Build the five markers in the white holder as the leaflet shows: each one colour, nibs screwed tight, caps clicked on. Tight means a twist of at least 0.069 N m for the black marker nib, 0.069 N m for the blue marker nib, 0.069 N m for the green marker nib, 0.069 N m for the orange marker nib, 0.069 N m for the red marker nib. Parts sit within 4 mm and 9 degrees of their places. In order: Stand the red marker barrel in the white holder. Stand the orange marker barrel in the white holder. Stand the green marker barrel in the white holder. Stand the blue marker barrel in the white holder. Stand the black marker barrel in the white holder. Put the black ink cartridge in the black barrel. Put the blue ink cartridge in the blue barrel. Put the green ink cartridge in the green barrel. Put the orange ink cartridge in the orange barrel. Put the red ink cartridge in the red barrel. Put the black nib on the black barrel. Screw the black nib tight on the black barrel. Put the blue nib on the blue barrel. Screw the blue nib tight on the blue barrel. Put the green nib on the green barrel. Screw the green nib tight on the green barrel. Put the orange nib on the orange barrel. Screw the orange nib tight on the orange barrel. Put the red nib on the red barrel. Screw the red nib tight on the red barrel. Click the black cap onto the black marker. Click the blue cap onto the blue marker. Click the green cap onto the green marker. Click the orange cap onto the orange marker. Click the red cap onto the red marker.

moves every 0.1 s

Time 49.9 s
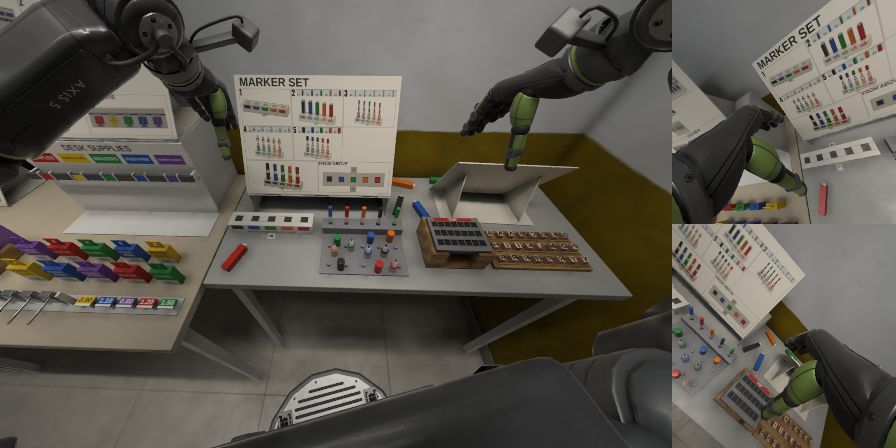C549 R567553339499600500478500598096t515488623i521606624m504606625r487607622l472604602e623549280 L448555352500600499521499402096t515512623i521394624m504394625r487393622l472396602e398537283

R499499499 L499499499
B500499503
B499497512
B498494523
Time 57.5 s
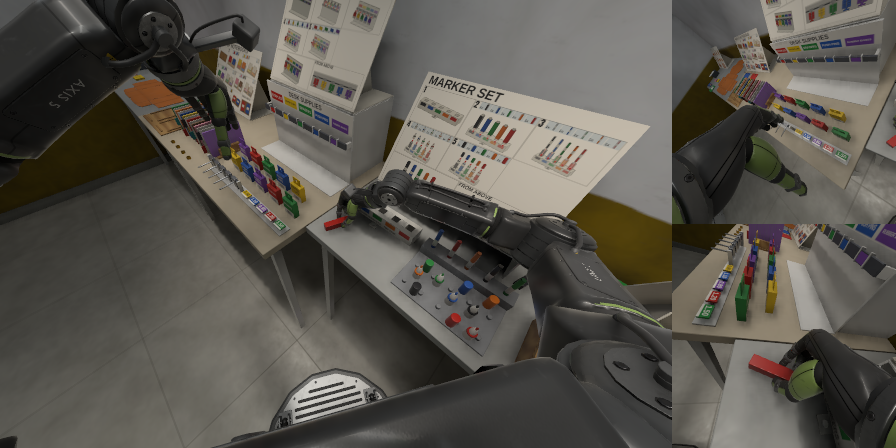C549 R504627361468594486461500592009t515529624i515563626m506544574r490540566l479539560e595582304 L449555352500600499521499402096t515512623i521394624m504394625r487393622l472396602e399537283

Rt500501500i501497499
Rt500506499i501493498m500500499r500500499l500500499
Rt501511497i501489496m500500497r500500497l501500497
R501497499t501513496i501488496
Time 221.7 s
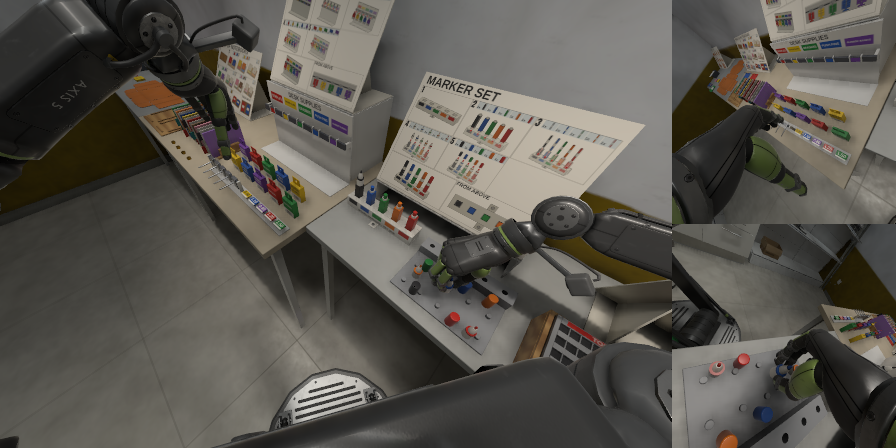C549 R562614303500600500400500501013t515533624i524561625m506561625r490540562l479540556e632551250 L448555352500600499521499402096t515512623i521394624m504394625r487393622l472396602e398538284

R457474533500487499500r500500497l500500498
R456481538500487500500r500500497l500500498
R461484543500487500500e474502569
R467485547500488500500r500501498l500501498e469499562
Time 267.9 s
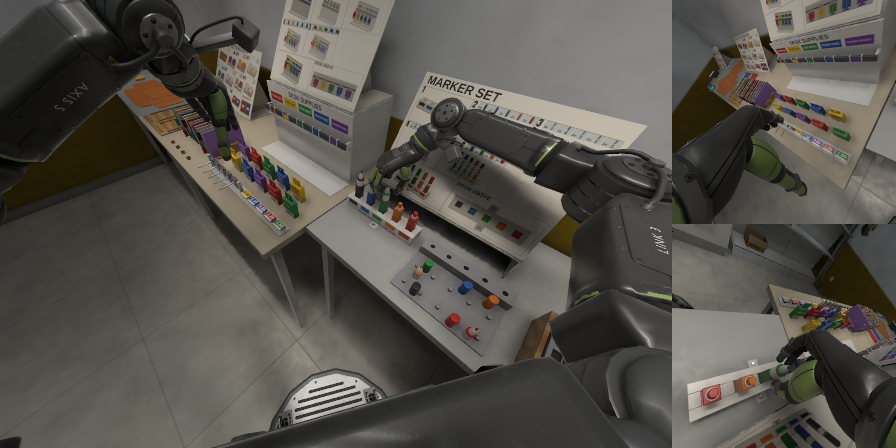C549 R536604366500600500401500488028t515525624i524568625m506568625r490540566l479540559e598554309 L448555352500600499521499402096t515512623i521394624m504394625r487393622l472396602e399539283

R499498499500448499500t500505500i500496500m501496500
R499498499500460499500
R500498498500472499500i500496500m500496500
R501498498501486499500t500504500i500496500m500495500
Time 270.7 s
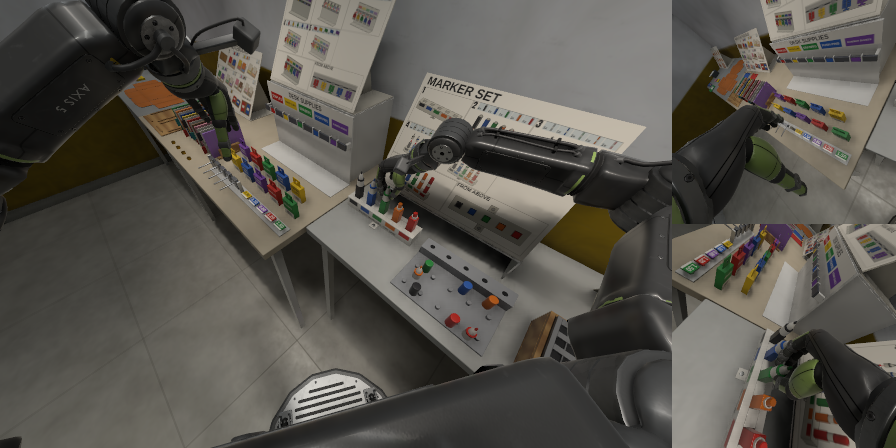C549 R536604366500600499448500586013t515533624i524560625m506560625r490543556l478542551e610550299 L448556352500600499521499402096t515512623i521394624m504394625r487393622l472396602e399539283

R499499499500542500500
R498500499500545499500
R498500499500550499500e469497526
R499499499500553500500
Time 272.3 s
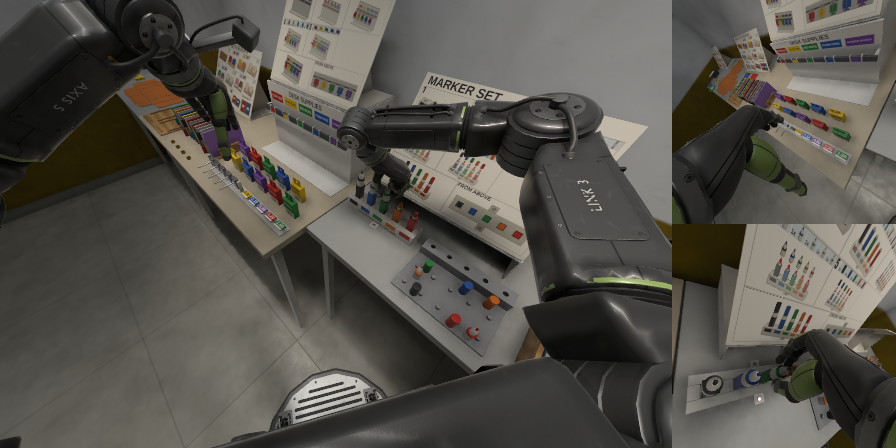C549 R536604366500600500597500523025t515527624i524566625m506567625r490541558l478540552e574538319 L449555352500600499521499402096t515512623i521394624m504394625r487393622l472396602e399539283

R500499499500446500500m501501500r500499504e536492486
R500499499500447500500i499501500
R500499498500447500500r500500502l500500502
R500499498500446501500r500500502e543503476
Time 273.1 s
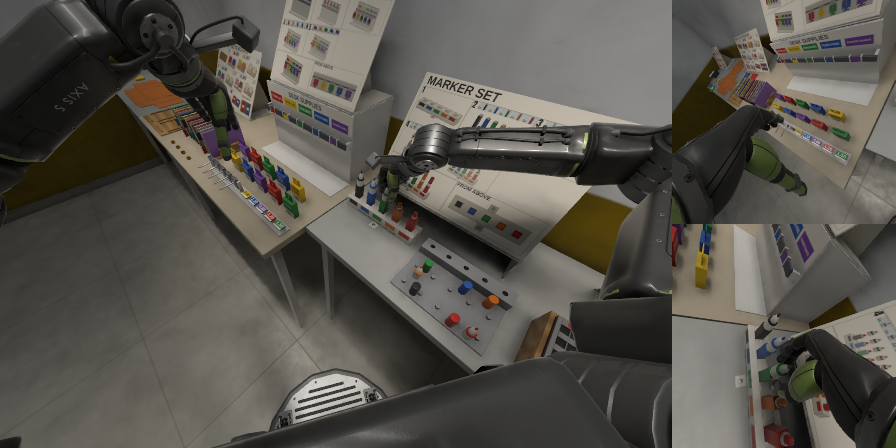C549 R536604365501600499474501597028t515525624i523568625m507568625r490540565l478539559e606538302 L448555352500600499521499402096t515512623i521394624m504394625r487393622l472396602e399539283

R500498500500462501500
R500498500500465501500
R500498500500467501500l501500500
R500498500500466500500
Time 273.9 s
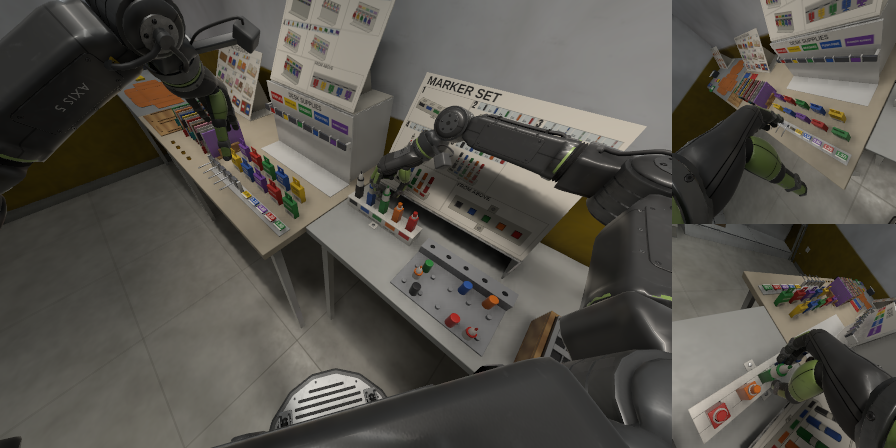C549 R536604366500600499402501518028t515525624i523568625m507568625r490540566l479539560e604552304 L448556352500600499521499402096t515512623i521394624m504394625r487393622l472396602e399539283

R499499499501447500500
R498499499501446500500t500503500i500498500m500498500
R499498499500453500500t500505500i500495500m500496500
R499498499500465499500t500505500m500496500
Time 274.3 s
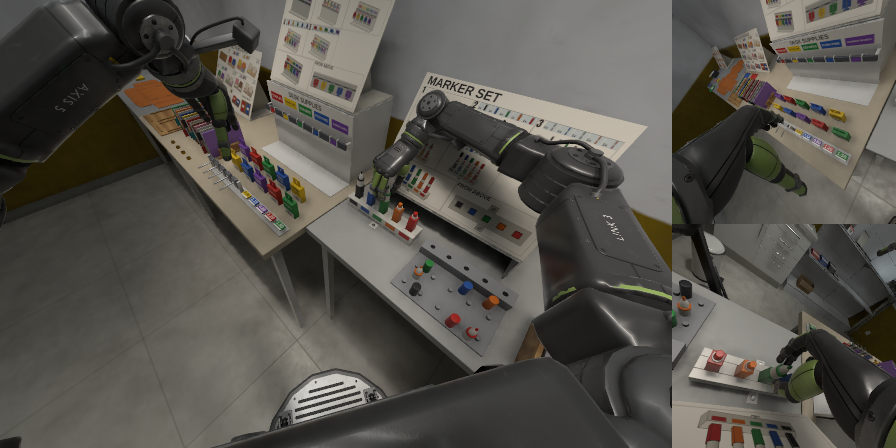C549 R536604366499600500417499444024t515528624i523566625m507566625r490540566l479539560e586555316 L448556352500600499521499402096t515512623i521394624m504394625r487393622l472396602e399539283

R500498498500479498500t500505500i500495500m500496500
Rt500504500i500495500m500496500
Rt500505500i500495500m500496500
Rt501500500i500500499m500498500
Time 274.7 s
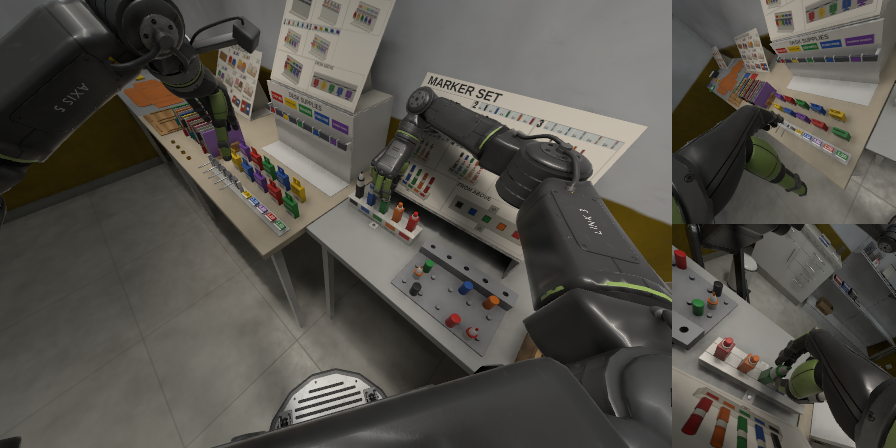C549 R536604366500600500429500430016t515531625i524561626m507562625r490540566l479539560e580554318 L449556352500600499521499402096t515512623i521394624m504394625r487393622l472396602e399539283

Rt501507498i500498499m500499499
R500499499500510500500t501513496i499495498m499496498r500500497l500500498
R500499499501523500500t502518494i499492498m499494497
R501499499501536500500t501515495m499493497r500500497l501500497e537498483
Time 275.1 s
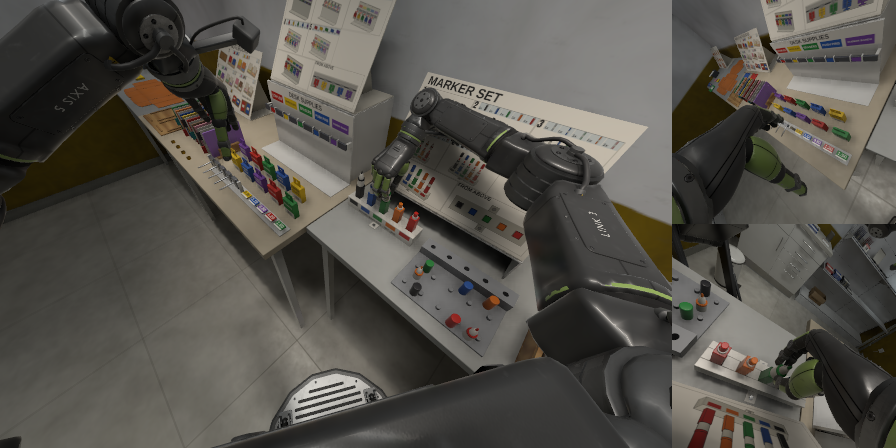C549 R536604366500600500418500443013t514533624i524561625m506562625r490540564l479539558e586555316 L449556352500600499521499402096t515512623i521394624m504394625r487393622l472396602e399539283

R500499498500547500500t502515495i499491497m500492497r500500497l501501497
R500499498500552500500i498491497
R500499498501552501500r500500497l500500498
R499499498501547501500r500500497l500500498e529488477 Le501501501
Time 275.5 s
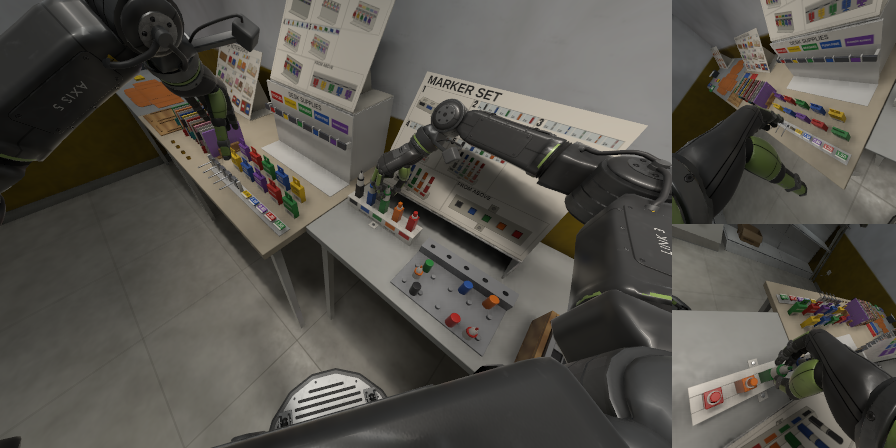C549 R536604366501600500400501504013t514534624i524561625m506561625r490540561l479540555e604553305 L449555352500600499521499402096t515512623i521394624m504394625r487393622l472396602e399539283

R499499498500542501500
R499499499500539500500t503514495r500501497l500501498
R499499499501537500500
R499499498501537500500e502489497
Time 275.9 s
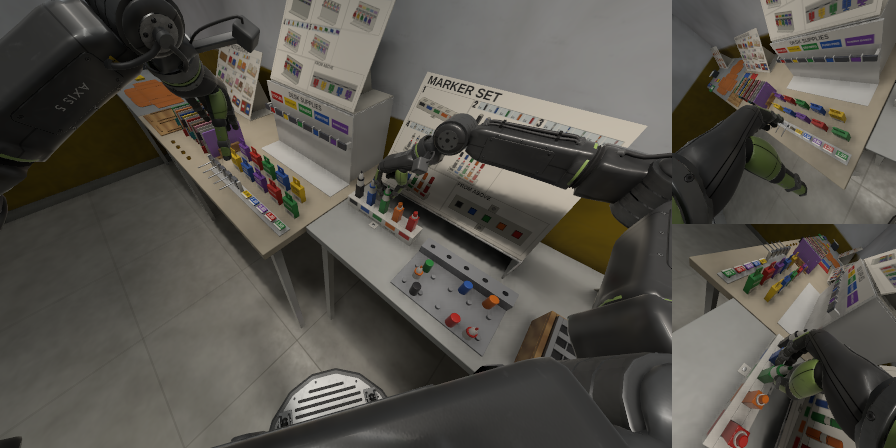C549 R536604366500600500426500567013t514533624i524561625m506561625r490541557l479540552e610548299 L448555352500600499521499402096t515512623i521394624m504394625r487393622l472396602e399539283

R499499498500537500500r500501499l500501499
R499499499500539500500e491492508
R499499499500542500500
R499499499500545500500r499501499
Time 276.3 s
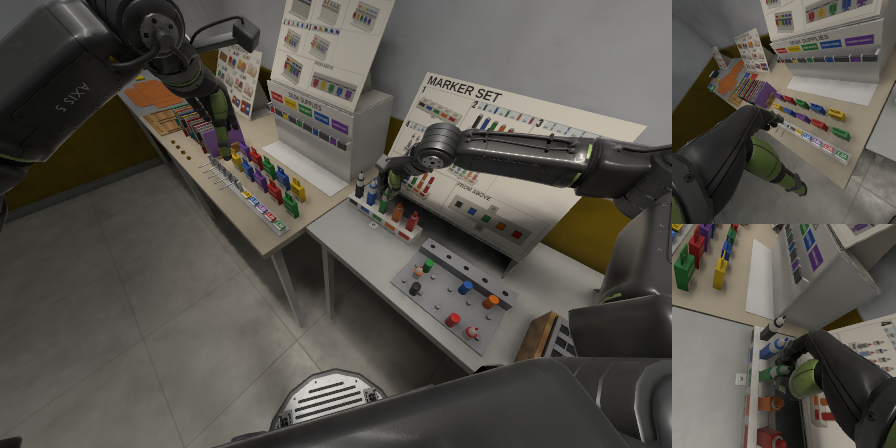C549 R536604366500600499476501597013t514533624i524561625m506561625r490542557l478541552e607545301 L449556352500600499521499402096t515512623i521394624m504394625r487393622l472396602e399539283

R499499500500549500500e470493524
R499499500500553500500
R499499499500554499500
R499499499500554499500e454500526
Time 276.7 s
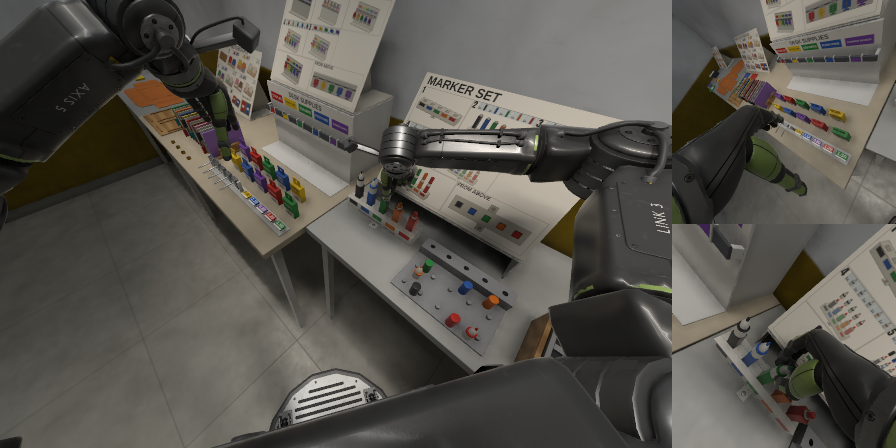C549 R536605366499600500551500586013t514533624i524560625m506561625r490542556l478542551e593543312 L449556352500600499521499402096t515512623i521394624m504394625r487393622l472396602e399539283

R499499499499553499500
R499499498499553500500e453493518
R499500498499553500500e452481513
R499499499499549500500t502508498i499496499m500496499e455479508
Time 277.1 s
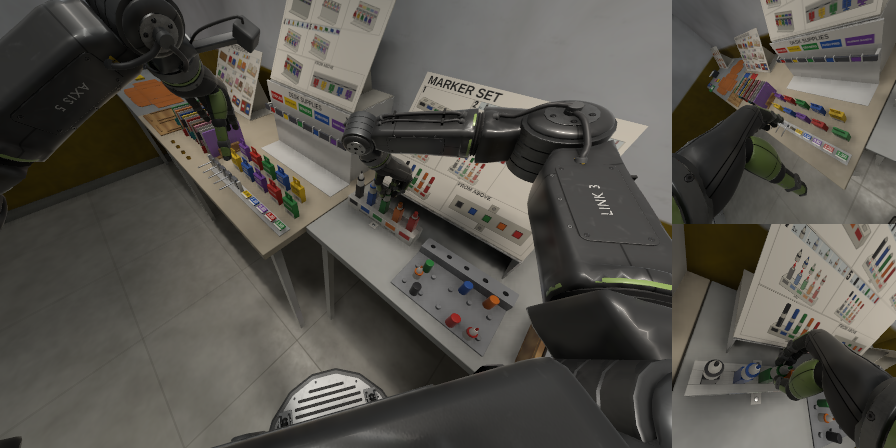C549 R536605366500600500597500523013t514533624i524560625m506561625r490542556l478542551e574539319 L449555352500600499521499402096t515512623i521394624m504394625r487393622l472396602e399539283

R499498499500540500500t500501500i500499500m500499500e465488505 Le500497499
R500498499500522500500t500498500i500502500m500502500
R501498499500497500500t500496500i500504500m500504500
R501499499500475500500t501495500i500506500m500506500r500499502l500500501
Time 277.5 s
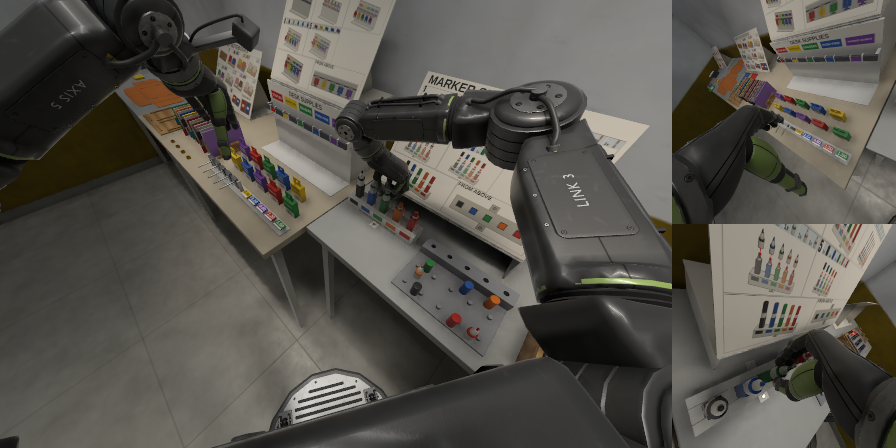C549 R536604366500600500600500491018t514530624i524563625m506563625r490542556l478542551e566535320 L449555352500600499521499402096t515512623i521394624m504394625r487393622l472396602e399538283

R501499499500458500500t501495500i500505500r500499504e522488493
R500499498500449500500t501497500l501498505
R500499498500446500500r500499506l500499503
R500499499500446500500l500499502
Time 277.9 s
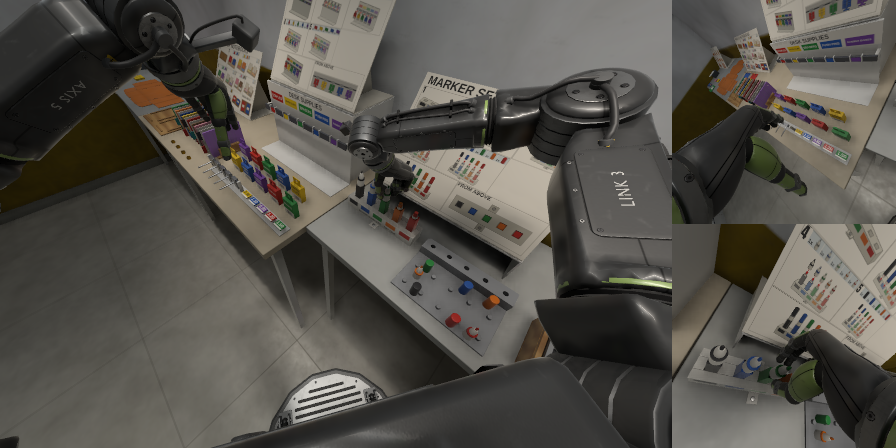C549 R536604366500600499581500559027t515526624i524568625m506568625r490541561l478540555e579531316 L449555352500600499521499402096t515512623i521394624m504394625r487393622l472396602e399538283

R500499499500446501500r500499505l501498503
R501499498500446501500r500500502e545505477
R501499498500447500500r500500502
R500499499500449500500l500500501
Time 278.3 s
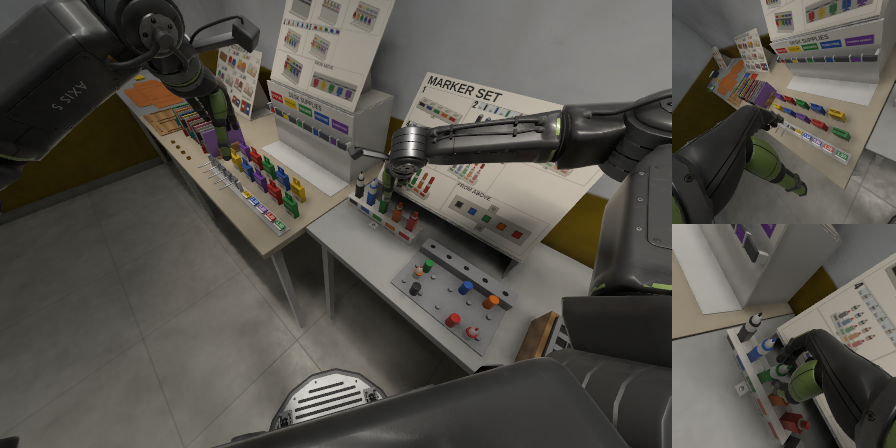C549 R536605365501600499511501599027t515526624i524568625m506568625r490540565l479538558e598533306 L449555352500600499521499402096t515512623i521394624m504394625r487393622l472396602e399538283

R500498500500456501500l500501501e526507481
R500499500500460501500
R500499500500463501500l500501501
R500498500500466501500
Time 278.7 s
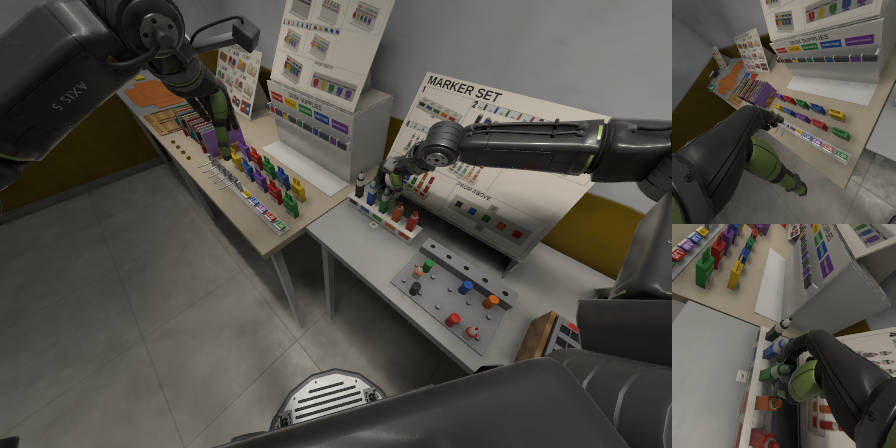C549 R536605366501600499450501587027t515526624i524568625m506568625r490540566l479539559e607536300 L448556352500600499521499402096t515512623i521394624m504394625r487393622l472396602e399538283

R500498500500467501500e505515499
R500499500500467500500e502523503
R501499499500465500500e498530507
R500498499500463500500e493530510
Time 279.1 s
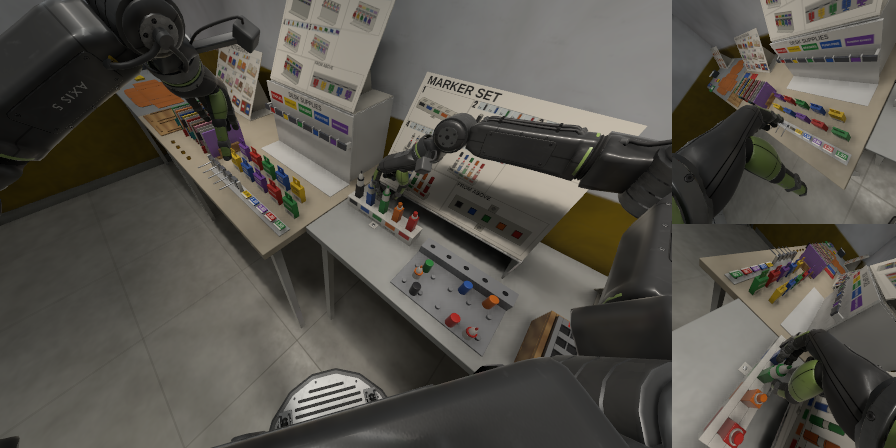C549 R536604366501600500418501557027t515526624i524568625m506568625r490540566l478539559e608546300 L449555352500600499521499402096t515512623i521394624m504394625r487393622l472396602e399538283

R499499499500459500500e484529516 Le500501500
R498500499500452500500
R499499499500447500500
R499498499501446500500
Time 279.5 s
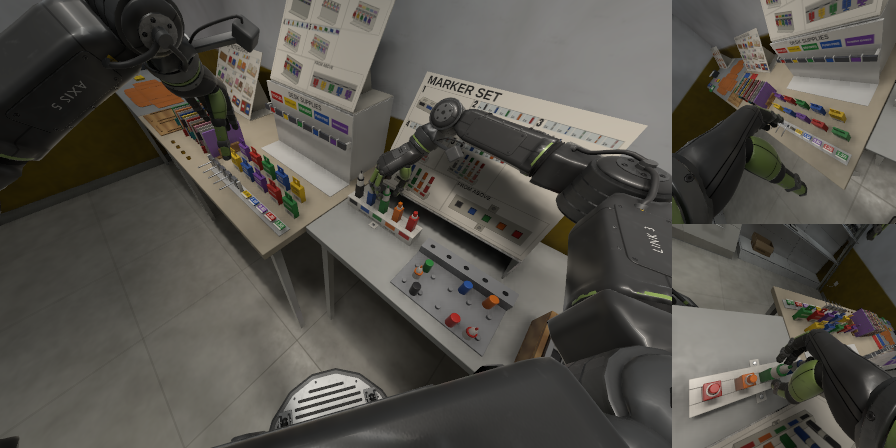C549 R536604366500600500401500484027t515526624i524568625m506568625r490540566l478539559e597555310 L448555352500600499521499402096t515512623i521394624m504394625r487393622l472396602e399538283

R499498499501451500500t500504500i500495500m500495500
R499499499500461499500
R500498499500475498500t500504500i500495500m500495500
R500498499500488498500t500504500i500495500m500495500
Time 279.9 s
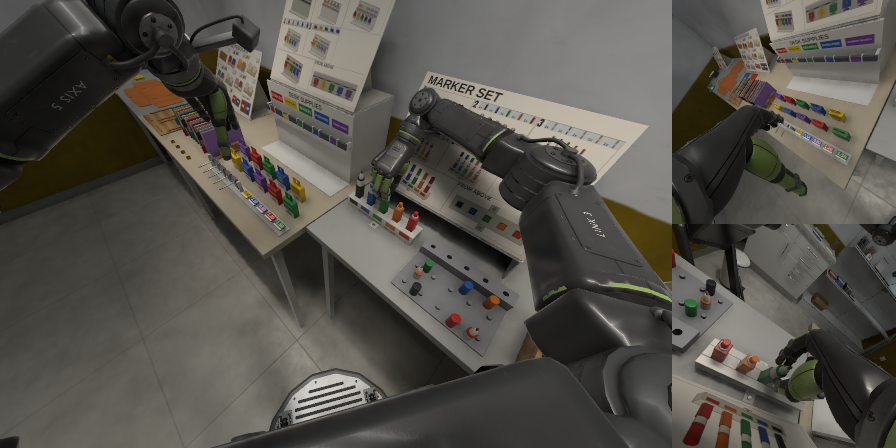C549 R536604366499600500427499432019t515529624i524563625m506563625r490540566l478539559e581555318 L449555352500600499521499402096t515512623i521394624m504394625r487393622l472396602e399538283

Ri500495500m500495500
Rt500499500i500495500m500494500
Rt500503499i499499499m500498499
Rt501510497i499498499m500497498r500500498l501500498
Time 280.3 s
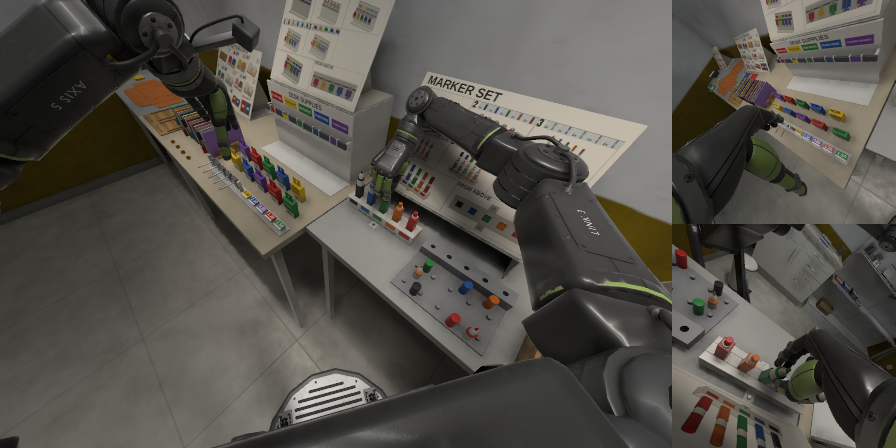C549 R536604366500600500429500430016t515528625i524559626m506559626r490540566l478539559e580555319 L449555352500600499521499402096t515512623i521394624m504394625r487393622l472396602e399538283

Rt502517495i499496498m499496497r500500497
R500499498501506500500t502517495i499494498m499494497l501500497
R500499498501519500500t501515496i499493498m499492497r500500497e521498492
R501499498500533500500r500500497l501500498
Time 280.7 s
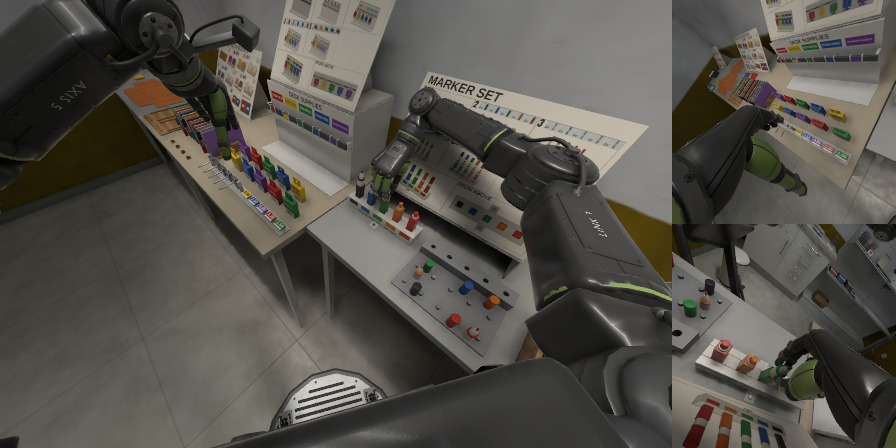C549 R536604366500600500424501435013t516532624i524560625m506560625r490540563l479539557e585555317 L449555352500600499521499402096t515512623i521394624m504394625r487393622l472396602e399538283

R501499498500545500500l500500498
R500499499500551500500r500500497l500500498
R500499499501552501500e541495471
R500499498501549501500i498492497r500501497l500501498
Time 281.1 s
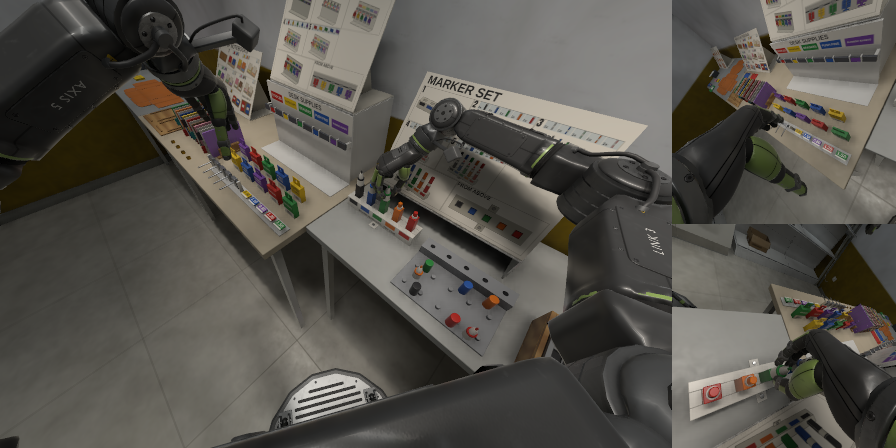C549 R536604366501600500400501507013t515532624i524560625m505560625r490540560l479539554e602554306 L449555352500600499521499402096t515512623i521394624m504394625r487393622l472396602e399538283

R500499498500544501500
R499500498500540501500
R499499499501538500500i499493498r500501498l500501498
R499499498500537500500e503489496
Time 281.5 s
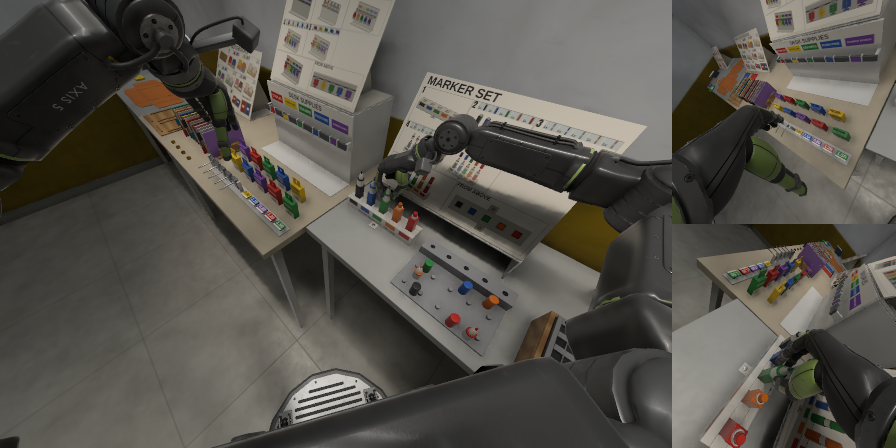C549 R536604366500600500423500564013t515532624i524559625m505560625r490541558l478541552e610551299 L448556352500600499521499402096t515512623i521394624m504394625r487393622l472396602e399538283

R499500498500537500500e499495501
R499499499500539500500r500501499
R499499499500543500500
R499500499500545500500
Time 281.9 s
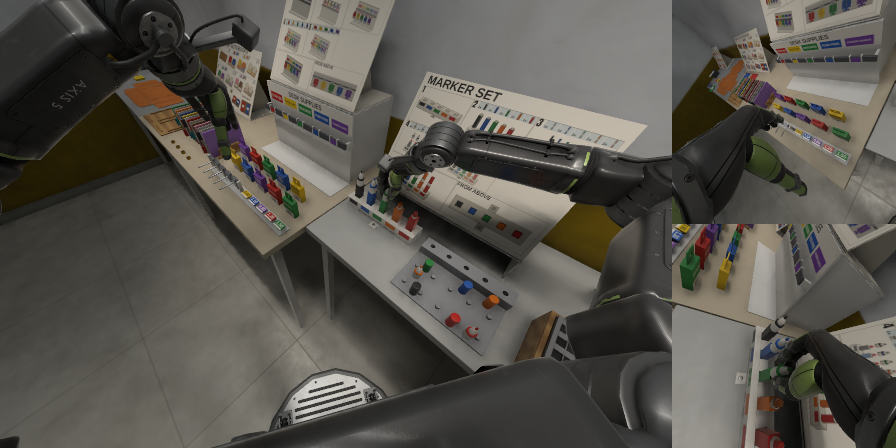C549 R536604366500600499473501596013t515532624i524559625m505560625r490542556l478541551e608549301 L449555352500600499521499402096t515512623i521394624m504394625r487393622l472396602e399538283

R499499499500549499500
R499499499500552499500e464498528
R498499500500554500500
R499499500500554500500e454499527
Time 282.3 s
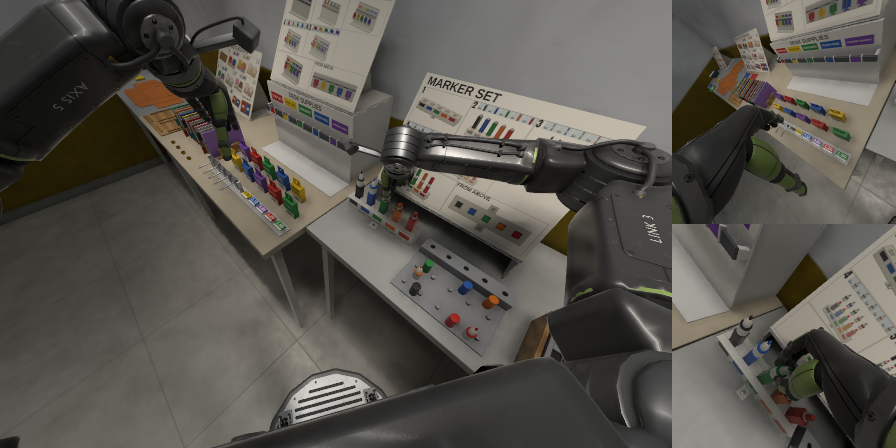C549 R536605366499600500547501588013t515532624i524559625m505560626r490542556l478541551e595550311 L449556352500600499521499402096t515512623i521394624m504394625r487393622l472396602e399538283

R499499499499554499500e452496524
R499499498499553499500e454488519
R499499498499553499500e452477515
R499499499499550500500t501509498i499495499m500495498r500501500e456476510
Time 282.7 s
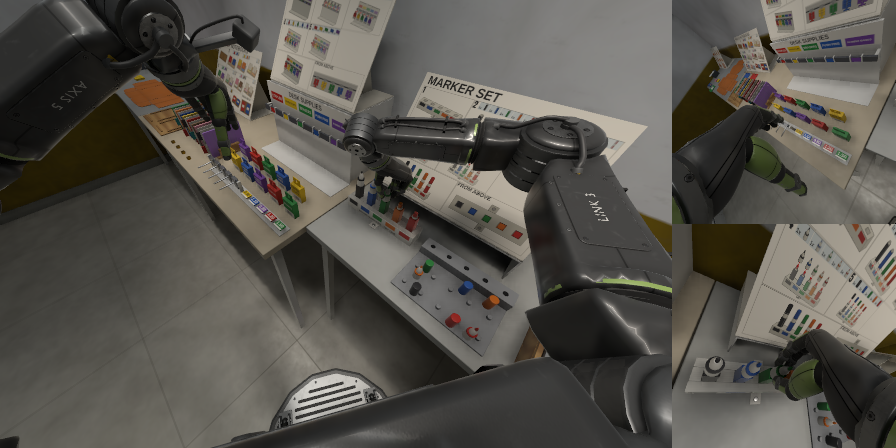C549 R536605366500600500596500526013t515532624i524559625m505560625r490542556l478541551e575544320 L449555352500600499521499402096t515512623i521394624m504394625r487393622l472396602e399538283

R500498499500541500500t500502500i500499500m500499500r500501500e467487506
R500498499500526500500t500499500i500502500m500502500r500499500
R500499499500503500500t500497500i500504500m500504500r500499500
R501499498500480500500t500494499i500508499m500507499r500499501l500500501
